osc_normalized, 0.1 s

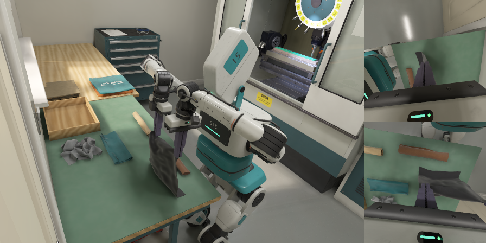R 358 -139 209, 6 0 -100, 9 100 0, 3. L 384 63 240, 7 -1 -100, 99 -9 7, 3. Base. Camera 850 662 837, -53 -67 -51, -81 58 8

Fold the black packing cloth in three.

[0.051, -0.004, -0.052, 0.000, 0.000, 0.000, 0.92, 0.052, -0.007, -0.051, 0.000, 0.000, 0.000, 0.98, 0.000, 0.000, 0.000]
